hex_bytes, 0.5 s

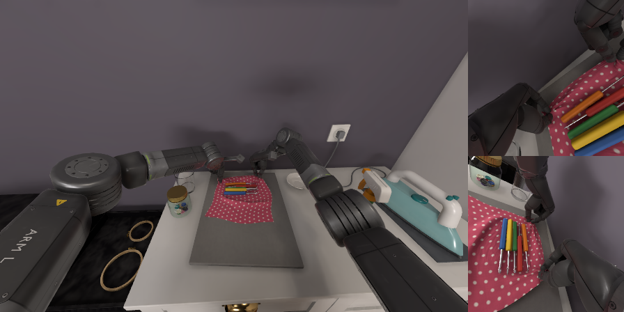R 103 440 558, 1 100 0, -83 0 55, 0, tips 15 36 125, 17 51 125, 7 45 63, -10 43 56, -22 42 51. L -63 467 553, 0 100 0, -2 0 -100, 0, tips 16 -40 123, 17 -55 124, 7 -45 63, -10 -42 56, -22 -42 51. Base. Camera 705, 0 52 85, 100 0 0

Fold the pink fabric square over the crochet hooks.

7FD802804800800800FF78008008008008008008008008008008008008008008007F5810713800800800FFF7F47DB7FC8008117F88008008008007ED7F9800800800800800800
